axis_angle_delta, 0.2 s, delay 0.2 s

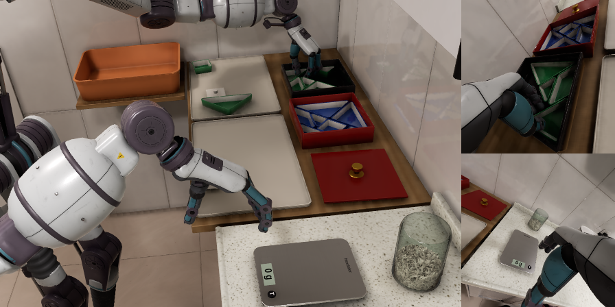R 597 -122 204, 0 0 -100, 97 26 0, 119, tips 21 -14 152, 30 130 154, 6 130 154. L 508 839 37, -9 6 -99, -95 28 10, 18, tips 21 -39 153, 34 -77 155, 9 -77 155. Base. Camera 899 -774 864, -32 75 -58, 93 36 -6

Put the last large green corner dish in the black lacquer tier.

right position: 0.0 0.0 0.0; thumb: 0.0 0.0 0.0; index: 0.0 0.0 0.0; middle: 0.0 0.0 0.0
left position: 0.4 -0.1 2.6; gripper: 1.8; thumb: 0.0 0.0 0.0; index: -0.1 0.0 0.0; middle: 0.0 0.0 0.0
base: 0.0 0.0 0.0
